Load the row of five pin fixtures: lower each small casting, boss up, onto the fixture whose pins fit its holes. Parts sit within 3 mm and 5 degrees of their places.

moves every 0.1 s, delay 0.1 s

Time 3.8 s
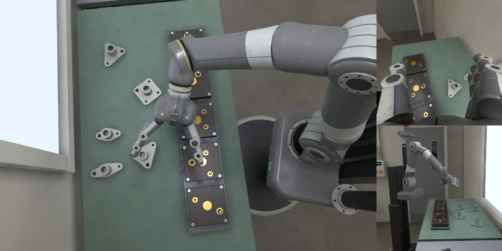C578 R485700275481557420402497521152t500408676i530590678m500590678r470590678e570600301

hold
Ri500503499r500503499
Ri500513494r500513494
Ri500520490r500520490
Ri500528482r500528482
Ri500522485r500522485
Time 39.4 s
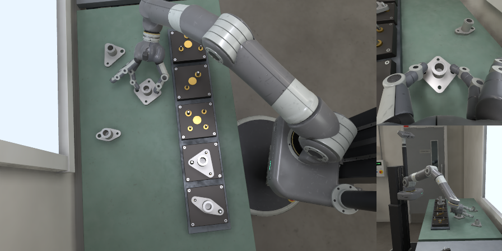C578 R460759346484560422402500520050t500461676i530623658m500535678r470625656e524659340

Rt500512500m500488500
R500500500t500510500m500495500
Rt500501500m500498499
Rt500506497i500499500m500486495r500496503
Rt500514495i500496503m500474490r500493506
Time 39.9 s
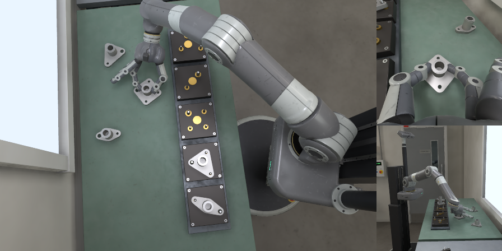C578 R460760346484560422402500520033t500471676i530623658m500528679r470625656e524660341

Rt500520492i500493506m500466486r500493506
Ri500493505m500468487r500492506
Rt500521492i500494504m500468486r500492506
R500495500i500495504r500492506
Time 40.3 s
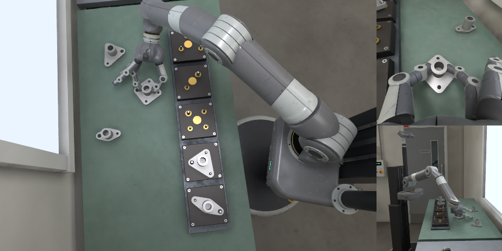C578 R460760346484560422402500520030t500471675i530615666m500525678r470618663e524660340

R500489500i500492505r500492505
R501479500i500492505r500492505
R502472499i500495503r500492505
R507465496500502500500i500496502r500492505
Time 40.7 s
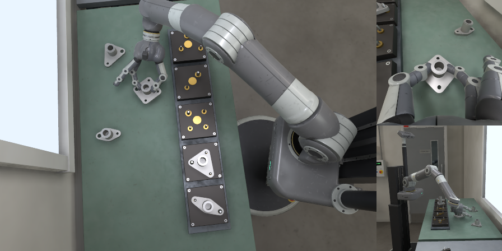C578 R460756346484561422402500520030t500471675i530606671m500525678r470608669e525656340

R513461492500504500500i500496502r500492504
R524466485499507500500r500493503
R533474480499510500500i500496502r500495502
R538483476500512500500r500496502
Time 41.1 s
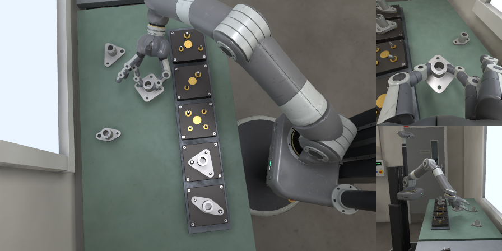C578 R466741342479561423404499526030t500472675i530601674m500525678r470598675e531640334

R541488474500512500500
R544493473499513499500i500497501
R545495473499513499500
R545497472500513500500
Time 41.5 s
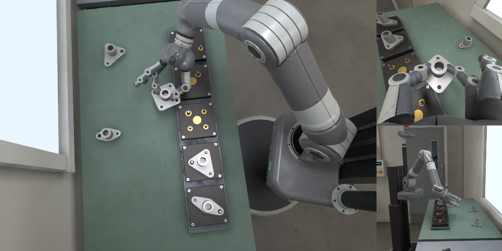C578 R483735331463560429411499545030t500472675i530598675m500525678r470595676e543621323

R545499472500513500500i500498501
R541502474500512499500
R535504478500510499500
R526506484500507499500
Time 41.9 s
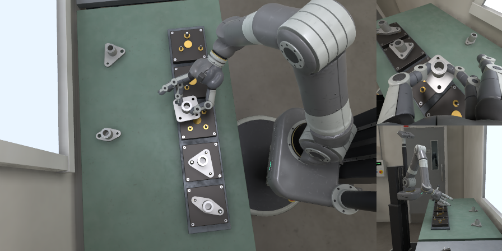C578 R502735319449560439422499563030t500471675i530595676m500525678r470594676e556609315

R517508489499505499500
R509509494
R504508498
R501505500
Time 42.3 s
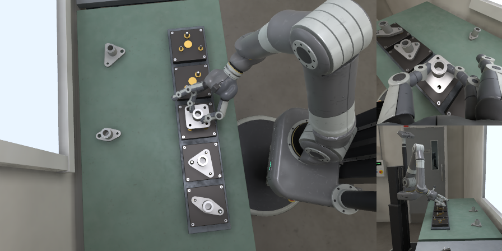C578 R510738314444560443428499570030t500472675i530595676m500525678r470594676e559607314

R500502500
hold
hold
R500500500
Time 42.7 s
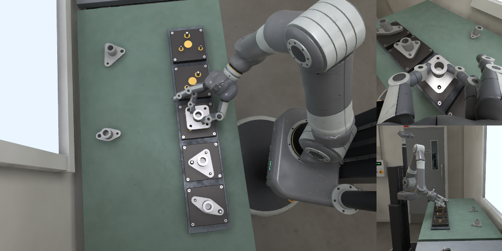C578 R510740314445560443428500569030t500472675i530595676m500525678r470594676e558608315

R500502500501500500500
R499504500
R499505500
R499505500
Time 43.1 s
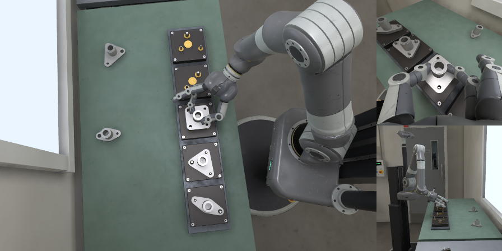C578 R510741314445561443428499569030t500472675i530595676m500525678r470594676e557608315

R500505500
R501505500
R500505500
R500505500501500500500
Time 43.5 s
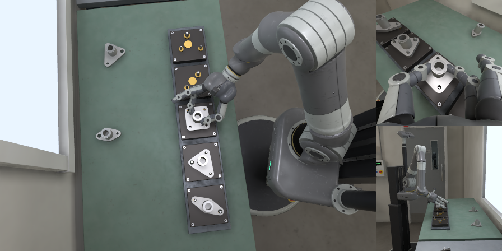C578 R510744314445561443428499569030t500472675i530595676m500525678r470594676e555610316

R500505500
R500505500
R500505500
R500505500
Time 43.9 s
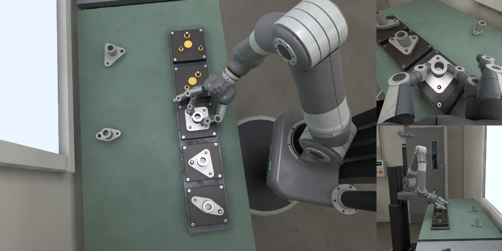C578 R510747314445561443428499569030t500471675i530595676m500525678r470594676e553612318

R501505500
R501505500
hold
R500501501
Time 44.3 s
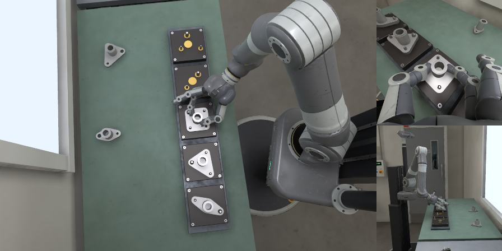C578 R510749314445561443428499569030t500472675i530595676m500525678r470594676e551613319

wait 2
Rt500511497m500483495
R500500500t500501500m500499500
Rt500498500m500501500
Rt500497500m500502500
Rt500496500m500503500
Rt500492500i500508496m500509500r500509496
Rt500484500i500517491m500517500r500517491
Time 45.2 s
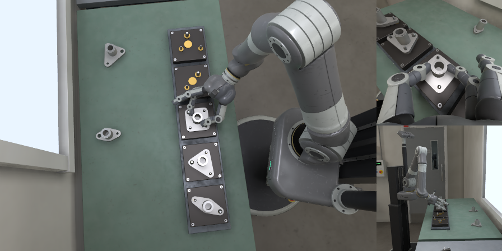C578 R510749314445561444428499569036t500468676i530595676m500528678r470594676e551613319

Rt500478500i500519489m500522500r500517490
Rt500483500i500516489r500516489
Ri500512491r500515489
R500497500i500511491r500512491
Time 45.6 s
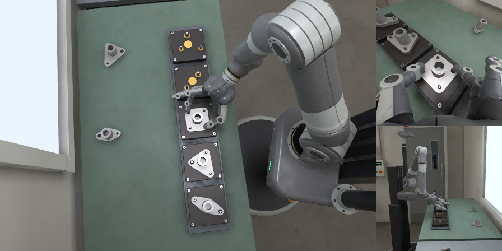C578 R510749314445561444428499569074t500450676i530613666m500548679r470612667e551613319

R499493500r500508494
R495487499
R489483498i500502498
R478483496499501500500
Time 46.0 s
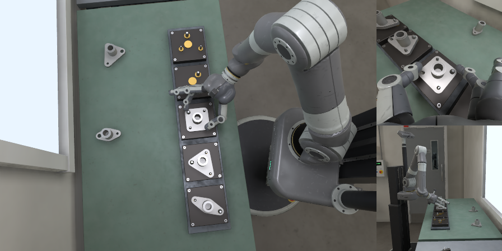C578 R509746314445561444428499569082t500446676i530623658m500551678r470624658e553611317

R467487495499502500500r500501499
R457492494499502500500
R452494493499503501500r500502498
R451496493500503501500
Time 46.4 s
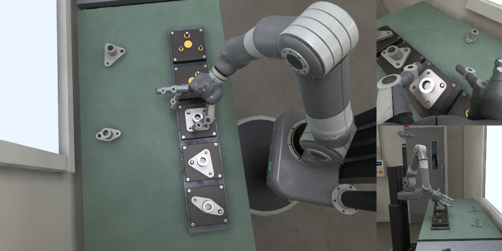C578 R495740312444561444429500571082t500446676i530624657m500552678r470623659e554609312

R451498493500503501500
R450499492500503501500
R449499493500504501500
R450500493499504501500e480511493
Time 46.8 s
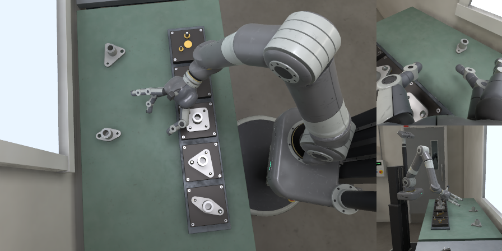C578 R473739309442560446432500573082t500446676i530624657m500552678r470623659e548612310

R451501493499504501500
R450502493500504502500
R450502493
R450504493500503501500
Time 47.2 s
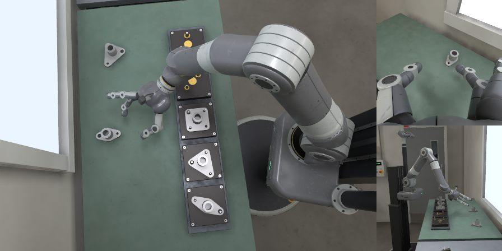C578 R451739305438559448435500576082t500446676i530624657m500552678r470623659e539617307

R451507493500504501500
R458511494500504501500
R467513496500503501500
R479516498
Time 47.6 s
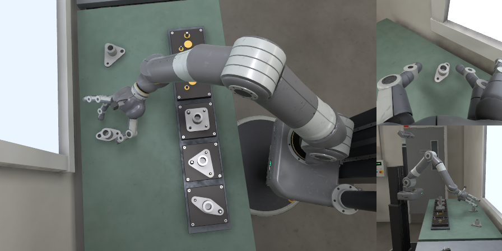C578 R430742302436558450438500579082t500446676i530624657m500552678r470623659e530625306

R490517499
R497514500
R499508501500501501500
R500505501
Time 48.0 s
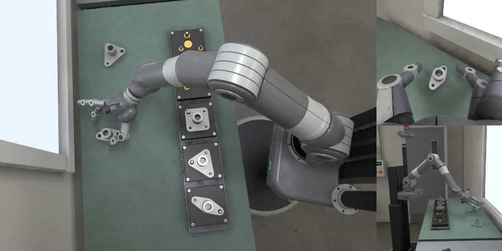C578 R424748301435558450439500579082t500446676i530624657m500552678r470623659e524631307

hold
hold
hold
R501506500t500508500m500493500r500502498
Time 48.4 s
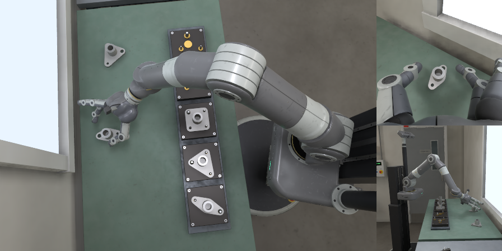C578 R424749302435558451440500580082t500446676i530624657m500552678r470623659e524632308

R501513500t500512500m500488500e493508499
R501518500t500512500m500488500
R500519500t500512500m500488500
R501517501t500512500m500488500
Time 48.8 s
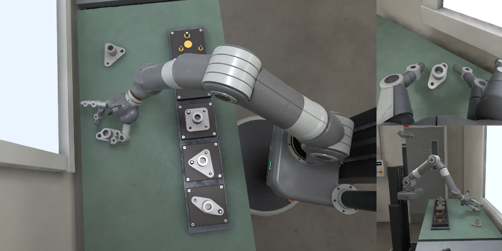C578 R424754302435558451440500580064t500455676i530624657m500542678r470622659e521635308

R501512500t500512500m500487500
R500506500t500512500m500487500
R500503500t500512500m500489500
Rt500501500m500498499
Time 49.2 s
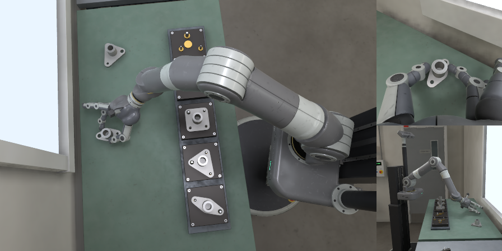C578 R424760302435557451440500580038t500468676i530624657m500529679r470622659e519639309

Rt500506497i500497503m500488495r500501499
Rt500513495i500493506m500475490r500497502
Rt500520492i500493506m500468486r500493505
Ri500492506r500492506
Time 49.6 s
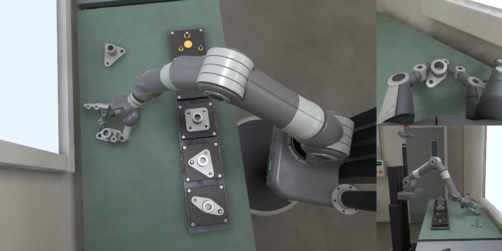C578 R424760302435558451440500580032t500470675i530622659m500526678r470620661e519639309

Rt500521493i500492506m500469488r500495504
R500499500i500492506r500498501
R500494500i500492505
R500488500i500492505r500499500
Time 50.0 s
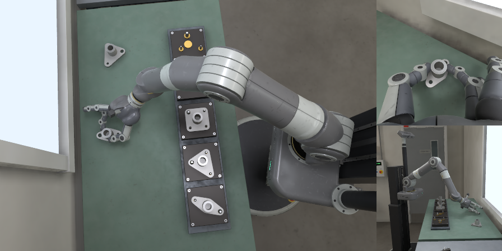C578 R425760302435558451440500580031t500471675i530613667m500525677r470609670e519639309

R501480500500501500500i500492505m500469487r500495503
R503473501500502500500i500492505r500493504
R508468504500506500500i500492504r500493504
R513466507500511500500
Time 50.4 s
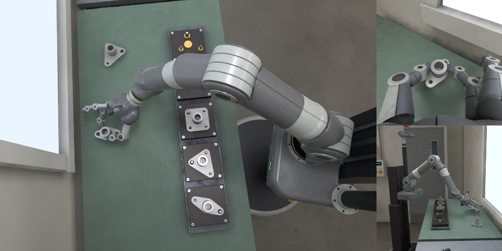C578 R425752302434558452441500581031t500471675i530603673m500525678r470605672e523633308

R518472509500514500500r500496502e526469485
R521481511500516500500i500496501r500496502
R522488512500518500500
R522491512500518500500
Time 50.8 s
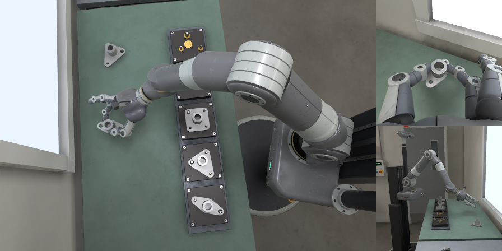C578 R432741306425558466459500591031t500471675i530597675m500525678r470600674e534620302

R523493512500518500500r500498501
R522495511500518500500
R522496511500518500500
R522496511500518500500
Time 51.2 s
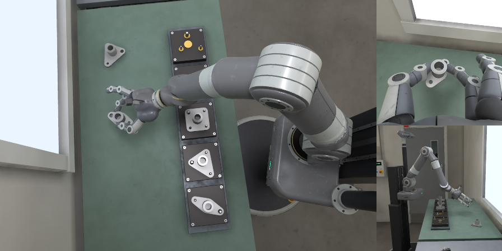C578 R442737312419557488486500599031t500471675i530594676m500525678r470597676e542612296

R521496512501519500500
R521497511501519500500
R521498511500518500500e508494477
R521498512500518500500e507495477
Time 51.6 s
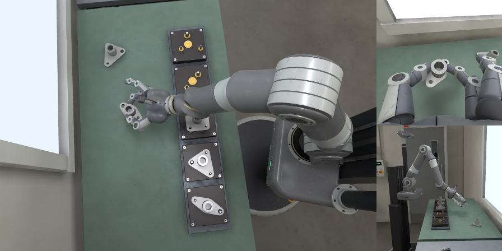C578 R452736317419557511513500599031t500471675i530594676m500525678r470597676e548608289

R520498512501519500500
R520498512501519500500
R520498511500519500500
R520498512500519500500
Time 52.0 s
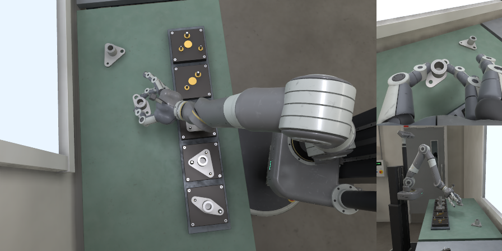C578 R461735323425558533540500592031t500471675i530594676m500525678r470597676e551606280

R520499512501519500500
R519499512501519500500
R519499512501518500500
R519499512501518500500
